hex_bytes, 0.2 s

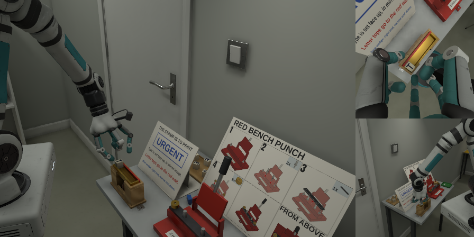R -206 552 842, 31 91 -26, -88 18 -43, 42, tips 0 -47 147, 25 -8 108, 12 16 146, -12 16 147, -26 -9 108. Base. Camera 687, 1 44 90, 100 -2 0

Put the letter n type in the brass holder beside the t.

7E168E74F7C078BC1BBB4800800800800800800800800800800800800800800800800800800
